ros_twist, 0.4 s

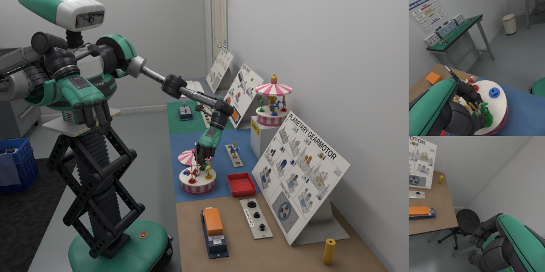R 502 -400 1211, -1 -1 -100, 99 -17 -1, 13, tips 15 33 124, 24 61 126, 6 61 125, -10 40 66, -21 39 60. L 526 62 893, -18 -5 -98, -1 100 -4, 15, tips 15 -32 125, 24 -63 125, 7 -62 125, -10 -43 56, -22 -42 51. Base. Camera 1063 -892 1512, -43 79 -43, 89 46 -4

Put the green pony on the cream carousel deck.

right_twist: {linear: {x: 0.000, y: 0.000, z: 0.000}, angular: {x: 0.00, y: 0.00, z: 0.00}}
right_gripper: {position: 0.013}
right_thumb: {thumb_x: 0.000, thumb_y: 0.000, thumb_z: 0.000}
right_index: {index_x: 0.000, index_y: 0.000, index_z: 0.000}
right_middle: {middle_x: 0.000, middle_y: 0.000, middle_z: 0.000}
right_ring: {ring_x: 0.000, ring_y: 0.000, ring_z: 0.000}
right_little: {little_x: 0.000, little_y: 0.000, little_z: 0.000}
left_twist: {linear: {x: 0.000, y: 0.000, z: 0.000}, angular: {x: 0.00, y: 0.00, z: 0.00}}
left_gripper: {position: 0.021}
left_thumb: {thumb_x: 0.000, thumb_y: 0.003, thumb_z: 0.000}
left_index: {index_x: 0.000, index_y: 0.000, index_z: 0.000}
left_middle: {middle_x: 0.002, middle_y: -0.005, middle_z: 0.000}
left_ring: {ring_x: 0.000, ring_y: 0.000, ring_z: 0.000}
left_little: {little_x: 0.000, little_y: 0.000, little_z: 0.000}
cmd_vel: {linear: {x: 0.000, y: 0.000}, angular: {z: 0.000}}
